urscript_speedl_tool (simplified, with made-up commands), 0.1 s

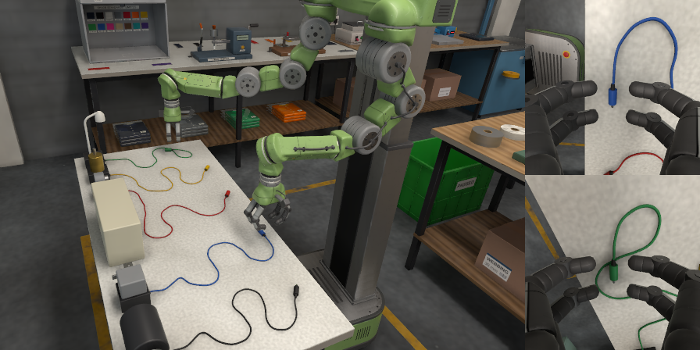R -334 740 1560, 0 100 0, 20 0 -98, 32, tips 18 -24 131, 18 24 131, -18 24 131, -18 -24 131. L 52 740 994, 0 100 0, -85 0 -52, 32, tips 18 24 131, 18 -24 130, -18 -24 130, -18 24 131. Base. Camera 795, 3 50 87, 100 -5 0

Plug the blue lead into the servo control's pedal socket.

right: speedl(in_tool([-0.021, 0.005, 0.042, 0.00, 0.00, 0.00]), a=5)
right: rq_move(201)
right: set_thumb([0.000, 0.049, 0.000])
right: set_index([0.000, -0.046, -0.001])
right: set_middle([0.000, -0.046, -0.001])
right: set_ring([0.000, 0.046, 0.000])
left: speedl(in_tool([0.000, -0.001, 0.041, 0.00, 0.00, 0.00]), a=5)
left: rq_move(203)
left: set_thumb([0.000, -0.054, -0.001])
left: set_index([0.000, 0.057, -0.004])
left: set_middle([0.000, 0.057, -0.004])
left: set_ring([0.000, -0.053, -0.001])
set_base([0.000, 0.000, 0.00])
